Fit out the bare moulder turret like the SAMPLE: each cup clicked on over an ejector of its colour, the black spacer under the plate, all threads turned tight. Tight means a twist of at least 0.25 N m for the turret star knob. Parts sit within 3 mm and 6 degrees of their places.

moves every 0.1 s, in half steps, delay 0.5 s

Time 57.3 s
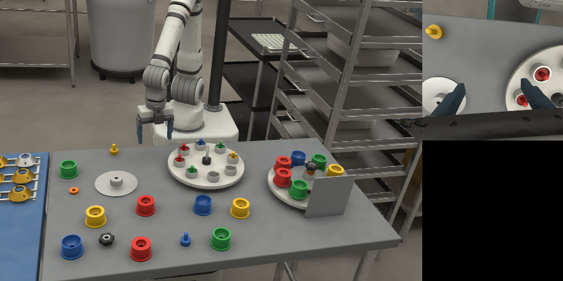C531 R467698577501600500591499541094e491582646

R387516460
R387518460
R389522460
R393526462
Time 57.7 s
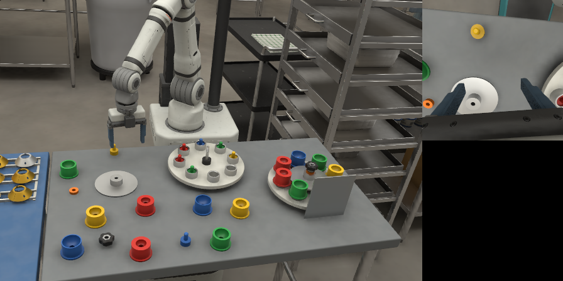C531 R444699569501600500591499541094e482585634

R403530465
R416532468
R444530479
R469526487
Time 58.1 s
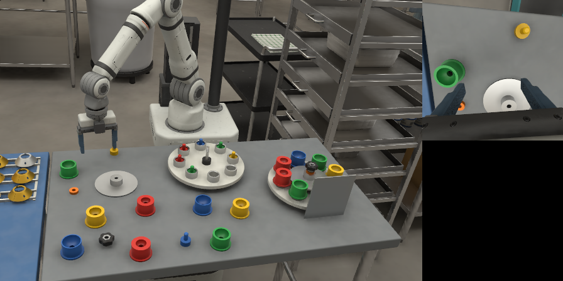C531 R422702561501600500591499541094e468591623

R488516495
hold
hold
hold
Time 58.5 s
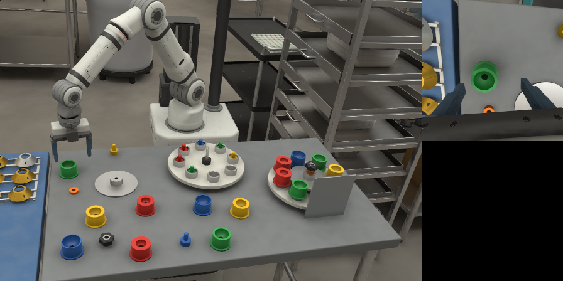C531 R406707556501600500591499541094e459598616

R500516500500500500460
R500534500500500500460
R500542500500500500460
R502532498500500500460
R502518500500500500461
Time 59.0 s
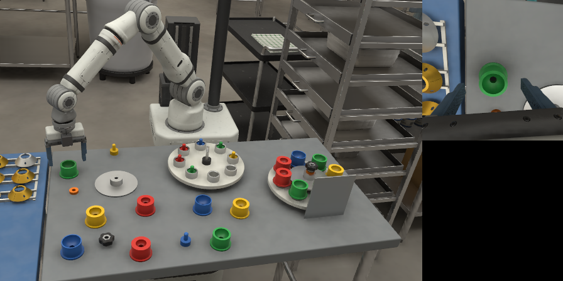C531 R404710555500600500591500541094e455601613

hold
hold
hold
hold
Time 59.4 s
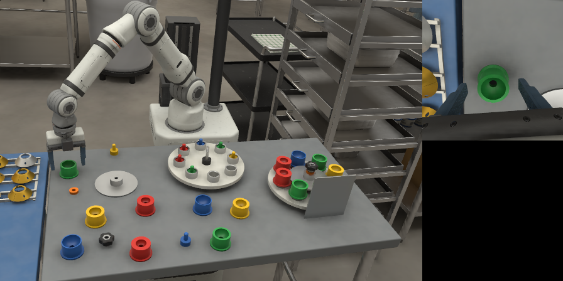C531 R404716555500600500591500541081e454603611

R500496500
R508482499
R522466500
R554454501
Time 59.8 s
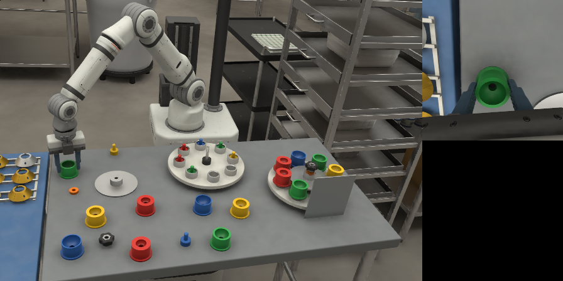C531 R404718555500600500591500541051e453603610

R582452501
R600456499
R606462500
R610468500
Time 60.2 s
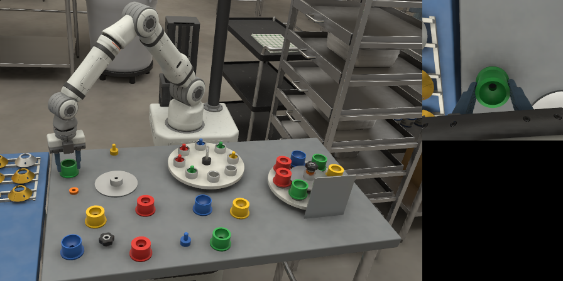C531 R406715555500600500591500541050e455602612

R612470502
R612474502
R612476500
R612478500
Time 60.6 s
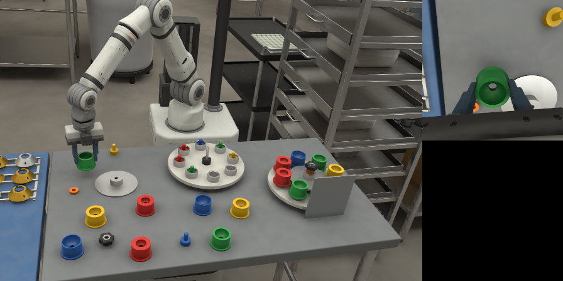C531 R424706555500600500591500541050e467594617

R614480500
R614482500
R614484500
R615486498
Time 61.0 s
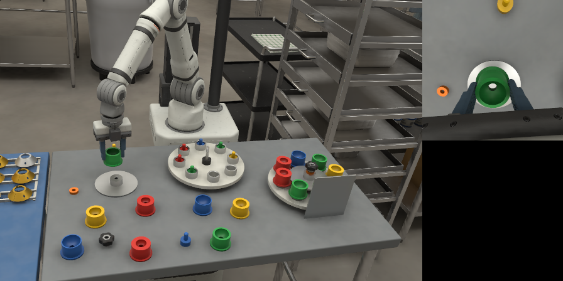C531 R446701555500600500591500541050e479588624

R614490500
R614492500
R612496500
R602502499
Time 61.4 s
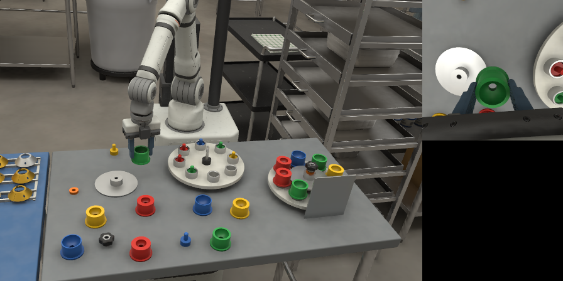C531 R469697555499600500591500541050e488586629

R586508500
R560516499
R534518499
R514512499
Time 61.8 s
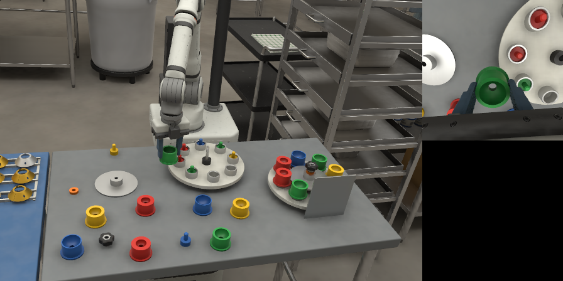C531 R489696555499600500591500541050e493585632

R504504500
hold
hold
hold
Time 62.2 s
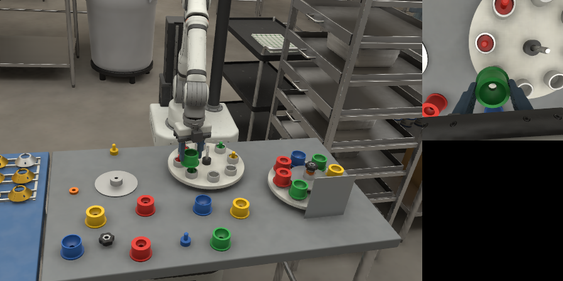C531 R505698556500600500591500541050e498585630

R502508500
R502518500
R502534500
R500542500
R500544500
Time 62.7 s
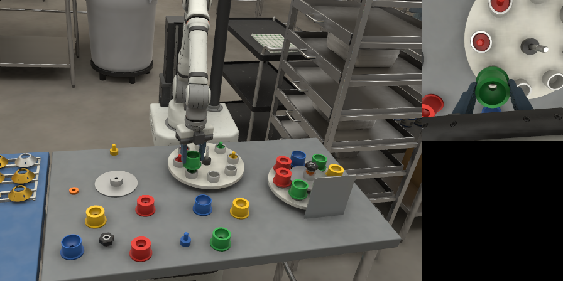C531 R506699556500600500591500541050e498585630

R500534500
R500512500
R500500500
R500498500
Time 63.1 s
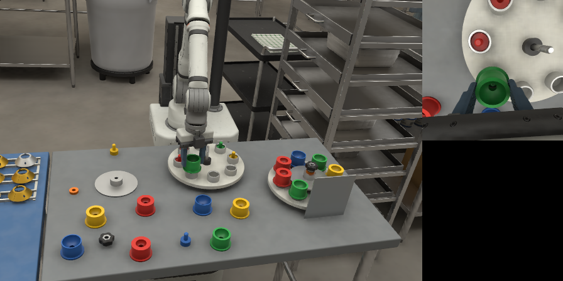C531 R506704556500600500591500541050e498586628

hold
hold
hold
hold
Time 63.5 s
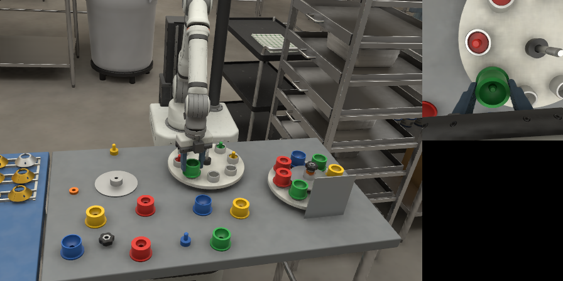C531 R506707556500600500591500541050e499587625

R500498498
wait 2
R500498498500500500540
R500498498500500500540
R500500500500500500540
R500500500500502500532
hold
R500500500500500500500
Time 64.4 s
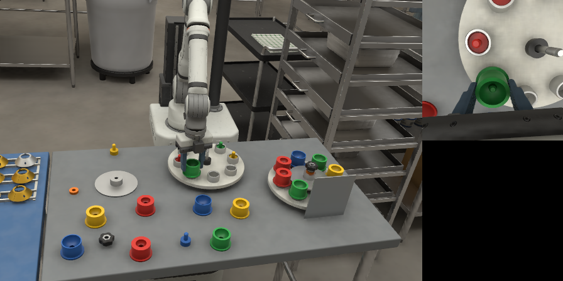C531 R506707556500600500591500541050e499587625

hold
hold
R500490500
R500472500
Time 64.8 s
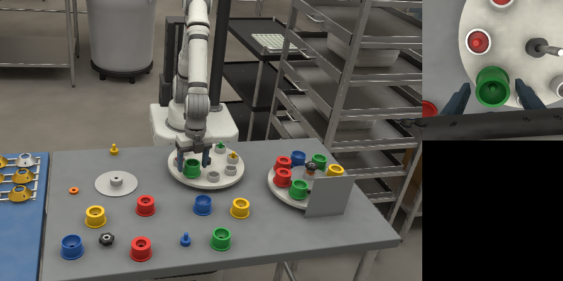C531 R506707555500600500591500541080e499587625

R494458495500502500500
R485454485498504500500
R469462465498508500500
R449472441496514498500
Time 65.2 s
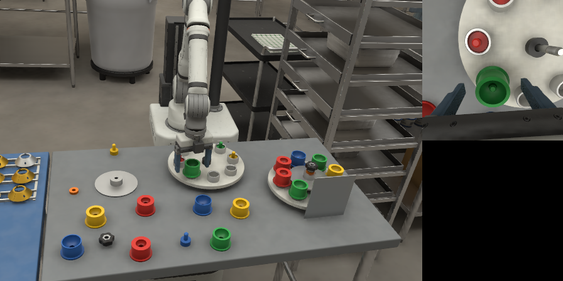C531 R506707555500600500591500541094e499587625

R433482424494518497500
R423490415492520497500
R423494413492520499500
R423498413492522499500
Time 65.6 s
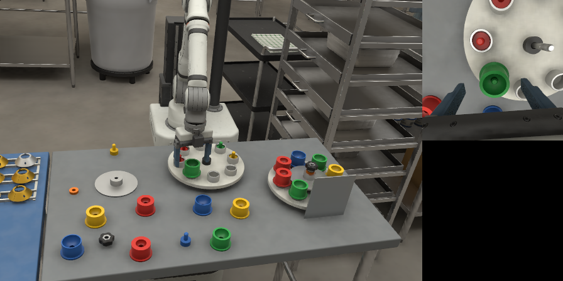C531 R504699553500600499592500539094e497586628

R423500413490522499500
R423502415490522499500
R423504415490520501500
R423506413492520501500
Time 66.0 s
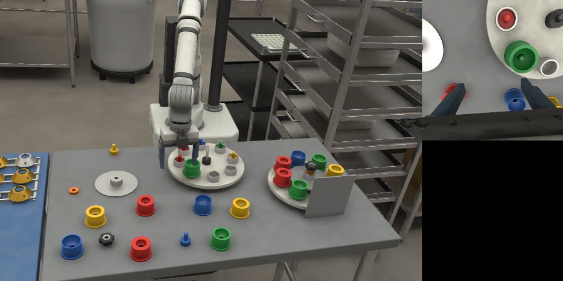C531 R493696540502600496596499529094e494588622

R423508413492520501500
R423510413490522499500
R423510413490522501500
R423512413490522501500
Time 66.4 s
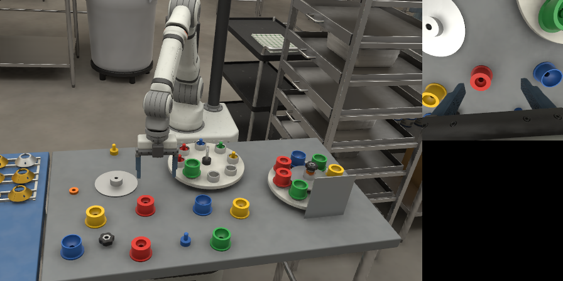C531 R476696521502599489599499513094e487595607

R425514413492520501500
R425516415492520501500
R425520415492520503500
R425524415490520503500
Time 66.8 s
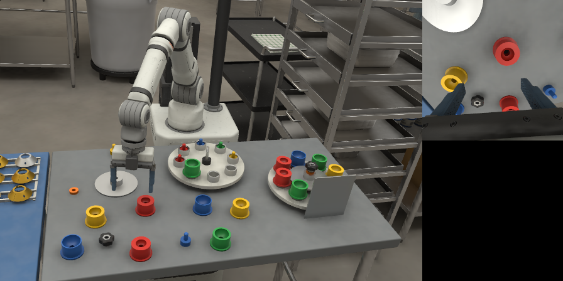C531 R462697506500599485600500500094e481602598

R431528420490520503500
R440530430492518501500
R456528448494512501500
R473526467496506502500
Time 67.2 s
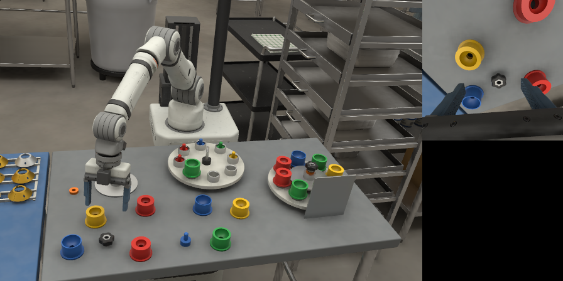C531 R447700488497598480599500486094e474615585

R487518485498504502500
R496508496
hold
R500500500
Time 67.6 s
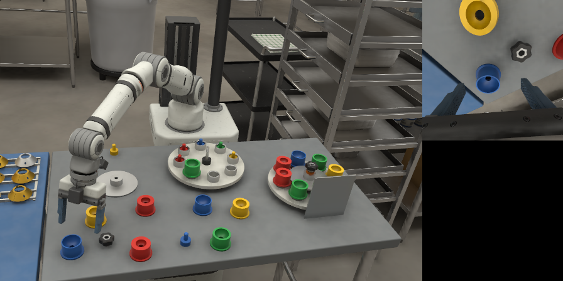C531 R432706471493597475596500471094e465637572

hold
R500504500500500500460
R500516500500500500460
R500532500500500500460
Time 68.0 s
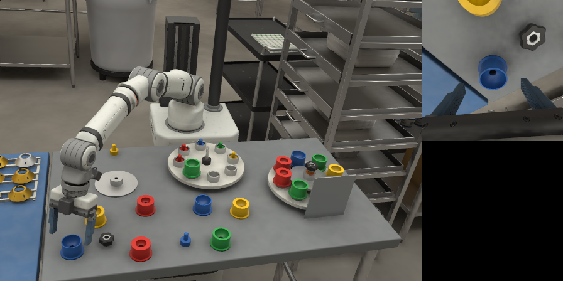C531 R429709468491596474595500469094e465641571

R500540498500500500460
R500534498
R500518500
hold
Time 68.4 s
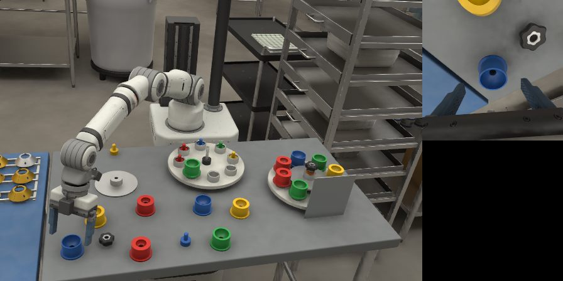C531 R429710468491596474595500469087e465641571

R500502502
hold
hold
R500500500
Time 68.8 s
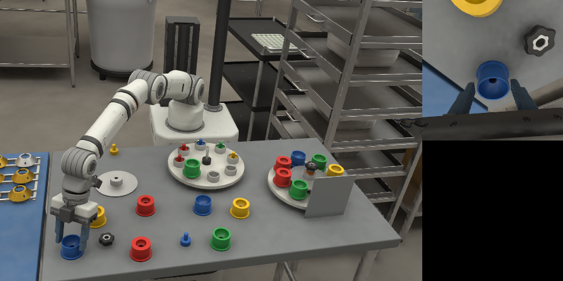C531 R429716468491596474595500469055e464643570

R503482506
R509462515500504500500
R526440541500512500500
R542436568500520500500
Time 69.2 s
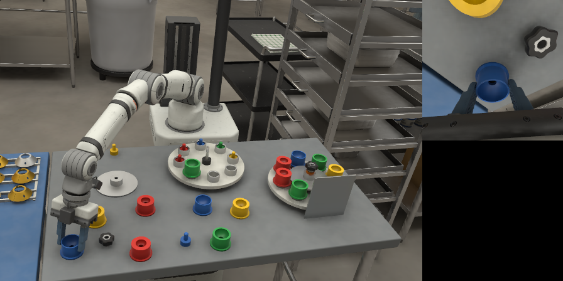C531 R430717468491596474595500469051e464643570

R556440587500526500500
R560452596500528500500
R561464598502528500500
R563470600502528498500
R563472600502530498500
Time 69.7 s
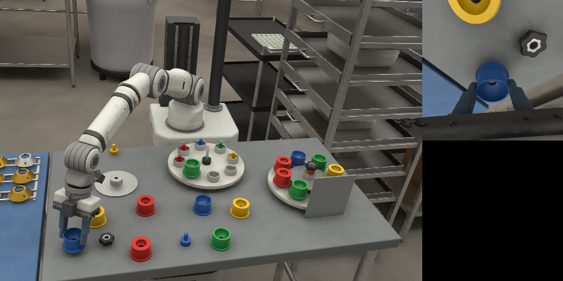C531 R433709473490596474593500464051e468629576

R563476600502530500500
R563480600502530500500
R565482602500530500500
R563484602500532500500
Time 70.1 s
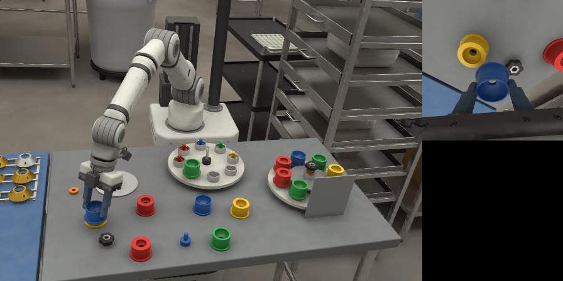C531 R445700492485596476585500447051e477608592

R565484602502532498500
R565488602502532498500
R565488602502530498500
R565490602502530500500
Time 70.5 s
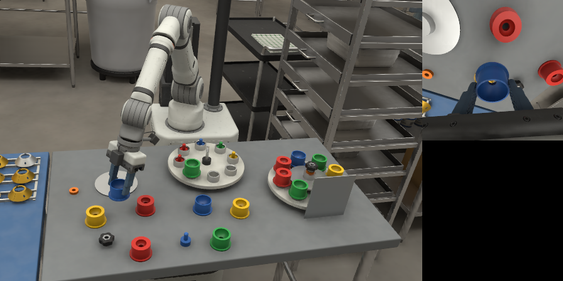C531 R457696512481596480572500431051e486595607

R565492602502530500500
R565494602500532500500
R565494604500532498500
R565496602502532498500
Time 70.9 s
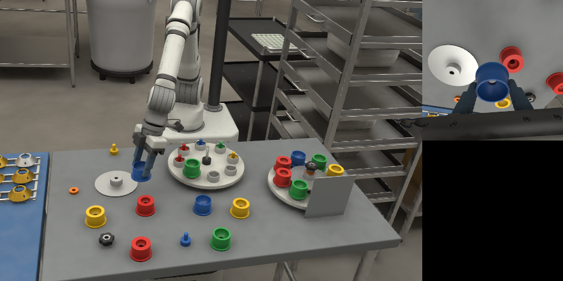C531 R470693533477596484555500417051e492587623

R565500602502532498500
R567502602502532500500
R567502604502530500500
R567506602502530498500
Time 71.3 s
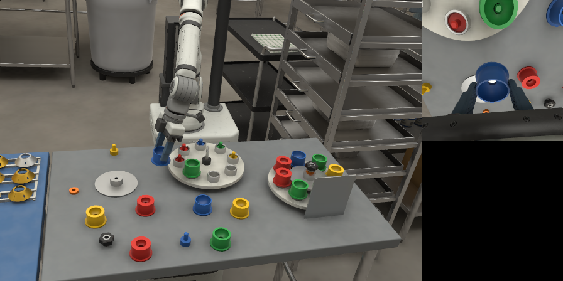C531 R483692554474596489537499407051e496583639

R565510600502530498500
R560516592502528498500
R551522579502524500500
R536524551500518498500
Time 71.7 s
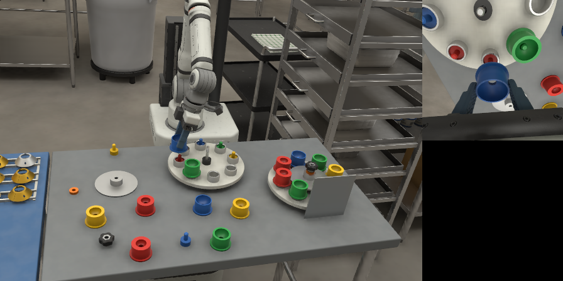C531 R494692572473596494518499402051e497582650

R522524528500510498500
R509514511
R504506502502502500500
hold
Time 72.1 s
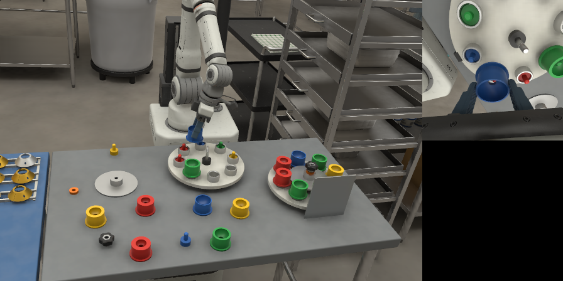C531 R508694594472596501496500400051e493581661

hold
hold
R500504500
R500512500
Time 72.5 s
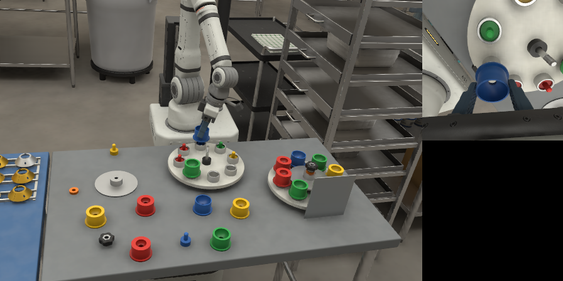C531 R511698600473596502490500400051e493581661

R500528500
R500540500
R500544500
R500534498
